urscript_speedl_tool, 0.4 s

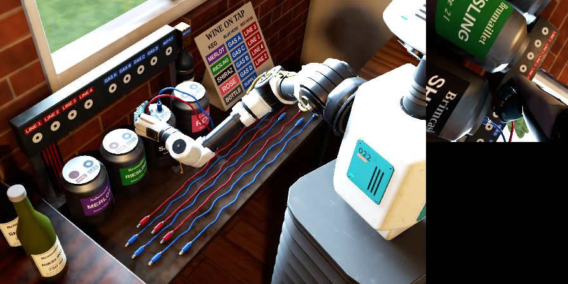R -195 972 1063, -10 10 99, -99 -7 -9, 0, tips 14 39 122, 19 56 125, 4 51 125, -13 48 122, -29 50 110. Base. Camera 1187, 1 72 69, 100 -1 0

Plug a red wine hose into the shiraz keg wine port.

speedl(in_tool([0.025, -0.007, 0.001, 0.00, -0.03, 0.16]), a=5)
rq_move(255)
set_thumb([0.000, 0.000, 0.000])
set_index([0.000, 0.000, 0.000])
set_middle([0.000, 0.000, 0.000])
set_ring([0.000, 0.000, 0.000])
set_little([0.000, 0.000, 0.000])
set_base([0.000, 0.000, 0.000])
